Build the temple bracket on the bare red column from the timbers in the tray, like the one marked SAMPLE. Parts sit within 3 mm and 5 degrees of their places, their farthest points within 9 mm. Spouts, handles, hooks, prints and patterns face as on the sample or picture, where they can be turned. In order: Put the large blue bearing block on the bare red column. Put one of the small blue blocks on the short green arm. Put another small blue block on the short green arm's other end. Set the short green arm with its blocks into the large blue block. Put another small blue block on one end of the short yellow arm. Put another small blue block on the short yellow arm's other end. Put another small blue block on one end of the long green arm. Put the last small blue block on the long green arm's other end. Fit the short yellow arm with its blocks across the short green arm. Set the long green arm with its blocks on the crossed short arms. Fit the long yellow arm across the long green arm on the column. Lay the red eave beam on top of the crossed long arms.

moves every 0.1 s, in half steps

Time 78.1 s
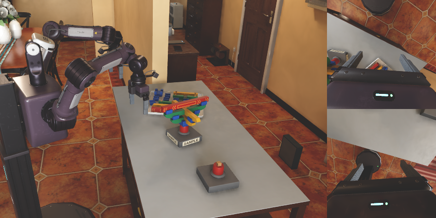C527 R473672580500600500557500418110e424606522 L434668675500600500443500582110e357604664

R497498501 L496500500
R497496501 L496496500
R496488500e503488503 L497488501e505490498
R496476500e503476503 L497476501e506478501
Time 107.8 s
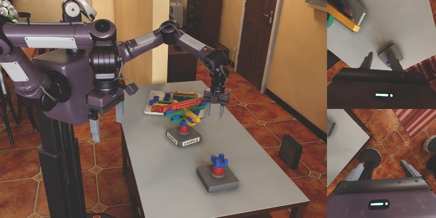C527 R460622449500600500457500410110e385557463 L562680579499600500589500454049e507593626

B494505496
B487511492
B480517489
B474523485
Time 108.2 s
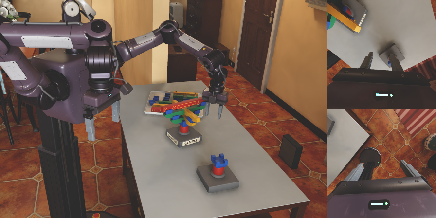C527 R455623452500600501455500411110e379557469 L560680580499600500588501452049e505593631

B469528482
B464532478
R501500503 B460536476
B456539473
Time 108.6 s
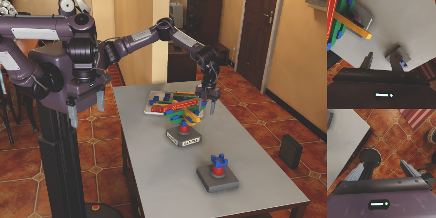C527 R439622470500600500450500414110e366557490 L552680590499600500585500447049e502593643

B453542472
B451544471
B450545470
B450545469
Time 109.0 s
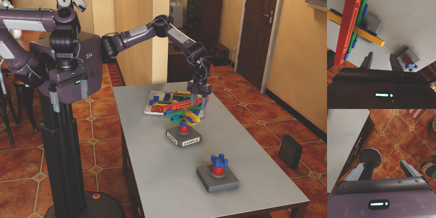C527 R420622494500600500442500419110e349557521 L543680603499600500579500439049e498593660

B450545469
B451544470
L498500500 B453542472
B456540473
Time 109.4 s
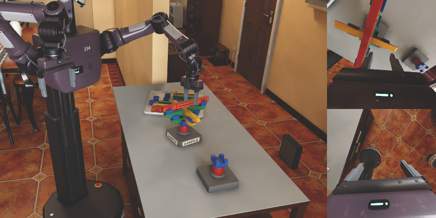C527 R403622519500600500435500424110e334557553 L536680617499600500573500432049e496593678

B459537475
B464532478
B469527482
B474523485
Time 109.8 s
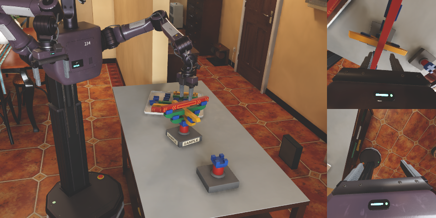C527 R392622540500600500429500429110e326557578 L531680629499600500569500427049e495593691

B480518488
B486512491
B493506496
hold
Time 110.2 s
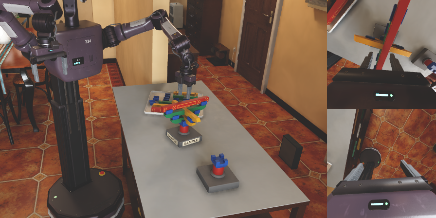C527 R388622549500600500428500431110e323557588 L530680633499600500567500425049e495593696

hold
hold
hold
hold
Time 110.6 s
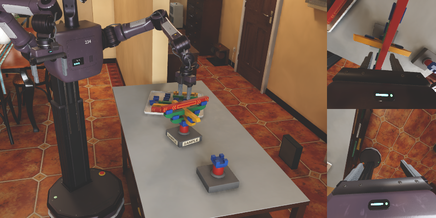C527 R388623547500600500428500431110e323557588 L530680632499600500567501425049e495593697

hold
hold
hold
hold
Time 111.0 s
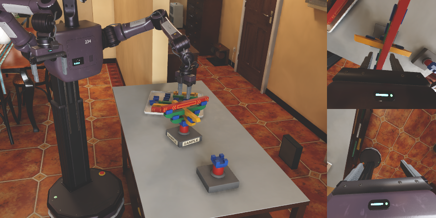C527 R388622548500600500428500431110e323557588 L530680633499600500567500425049e495593697

hold
L498480502
L502462508
L515462523500504500500
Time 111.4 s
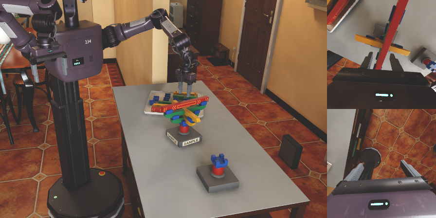C527 R388622548500600500428500431110e323557588 L530676633499600500567500425049e495591697

L532474542500508500500
L549492562500510500500
L560506579500514500500
L562518587500516500500
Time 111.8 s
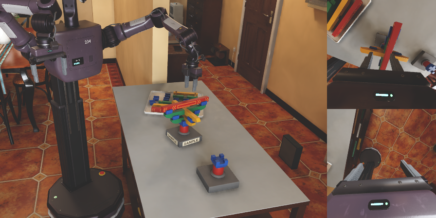C527 R388622548500600500428500431110e323557588 L540674645499600500560501420049e495591703

L556524589500516498500e503510528
L548530590500516498500
L542532590500516498500e506528534
L534536592500518500500e506540540
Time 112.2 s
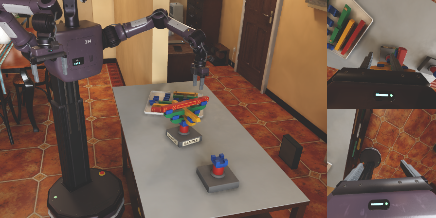C527 R388622548500600500428500431110e323557588 L552681665500600500550500413049e496596712

L525540593500518500500e504540542
L517546595500518498500e500536546
L507546594500520498500e495540552
L495548594500520500500e491546556
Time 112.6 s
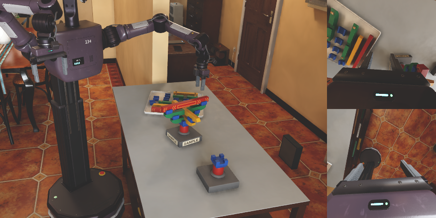C527 R388622548500600500428500431110e323557588 L557691686499600500536500407049e495604724

L486550591500520500500e483546563
L474550587500520498500e477548567
L464550584502518498500e469544569
L454550582502518500500e463542568
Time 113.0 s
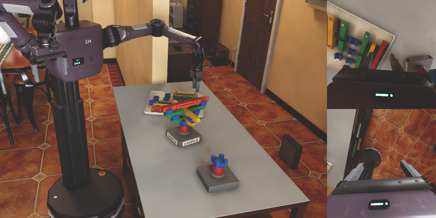C527 R388622548500600500428500431110e323557588 L552703706500600500522500402049e489615740

L444550575500518500500e455542566
L438548573500518500500e447538567
L433546569500516500500e445524561
L427544565500516500500e443514555
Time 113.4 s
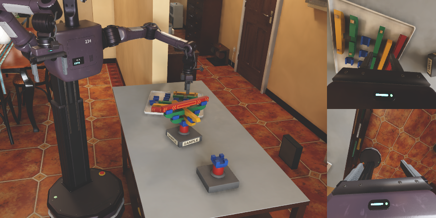C527 R388622548500600500428500431110e323557587 L539714723500600500509500400049e477623755

L425542562500516500500e435510553
L421542558500514498500e432516549
L417540552500514500500
L420538544498514500500
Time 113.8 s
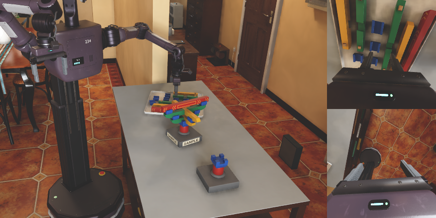C527 R388622548500600500428500431110e323557588 L522724736500600500497500400049e462626766

L428532539500510500500
L447522527500506500500e459502518
L465514516500506500500e471508511
L480508509e486502505
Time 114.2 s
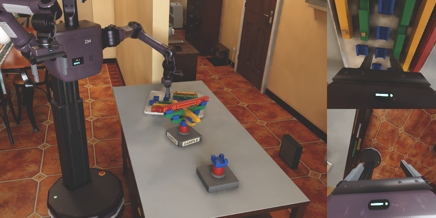C527 R388622548500600500428500431110e323557588 L511730742500600500490500400049e451627771

L488504505e494502502
Le500500500
hold
hold
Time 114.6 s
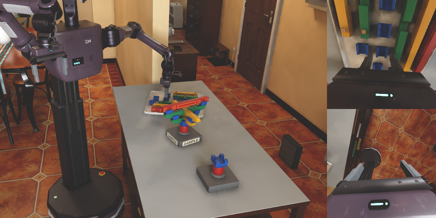C527 R388622548500600500428500431110e323557588 L509731743500600500490500401049e450627772

hold
hold
L498512500
L496526500500502500500
L496530498
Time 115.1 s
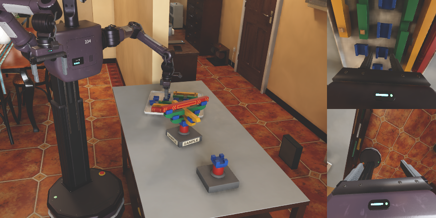C527 R388622548500600500428500431110e323557588 L509734743500600500489500401049e452627771

L498526498
L498520500
L496512500500500500460
L496506500500500500460e498508500
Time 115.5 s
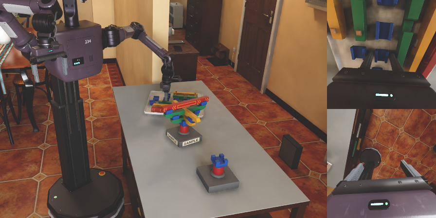C527 R388622548500600500428500431110e323557588 L509739743500600500489500401049e455627770

L498502500498500498460e498508500
Le500500500
L496498500500500500500
L496498500500500500460
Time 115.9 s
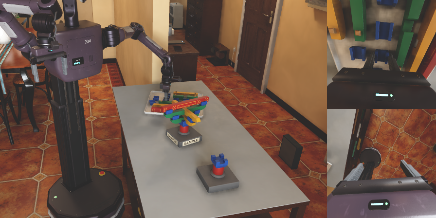C527 R388622548500600500428500431110e323557588 L509739743500600499489500401037e454628770

hold
hold
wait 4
L500480502
L504460504
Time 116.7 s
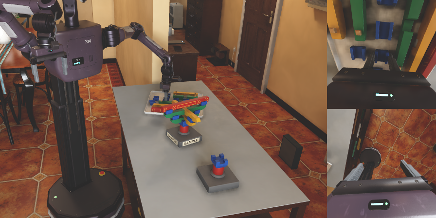C527 R388622548500600500428500431110e323557588 L509738743500600499489499401037e453627770

L513444513e492496504
L527440521e496498502
L546460534e518498493
L556486543
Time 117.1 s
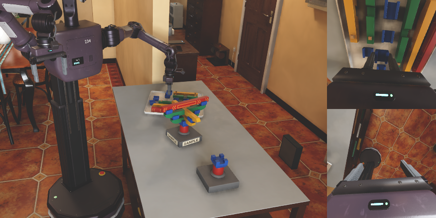C527 R388622548500600500428500431110e323557587 L516727748500600499489499401037e453626771

L550502538
L537508528
L519506517
L510502508
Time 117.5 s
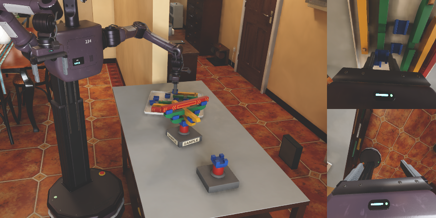C527 R388622548500600500428500431110e323557587 L525728754500600499489499401037e460625768

L502502506
L500500504
L500500502
hold
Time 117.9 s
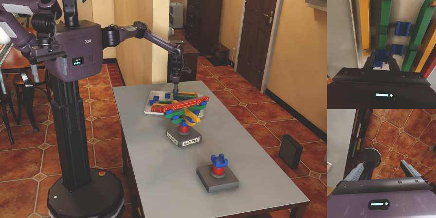C527 R388622548500600500428500431110e323557587 L526729755500600499489499401037e461625767

hold
hold
hold
hold
L496496498
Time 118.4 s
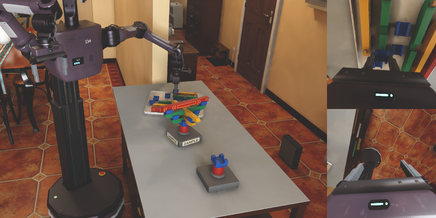C527 R388622548500600500428500431110e323557588 L526729755500600499489499401037e461625767

hold
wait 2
L498498500
L498500498
L498502498
